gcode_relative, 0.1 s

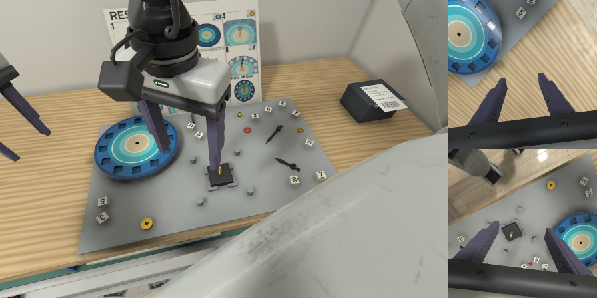R 355 -106 189, 0 1 -100, 81 59 0, 88. L 580 150 150, 0 0 -100, -57 82 0, 60. Base. Head -32 52. Camera 134 -40 482, 52 -33 -79, -53 -85 0

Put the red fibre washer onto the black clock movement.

T1 G91 G1 X10.6 Y-20.1 Z-12.8 A-0.2 B0.3 C-11.1 S48.0
T2 G91 G1 X0.0 Y-0.5 Z-6.1 A0.0 B-0.1 C11.2 S20.5
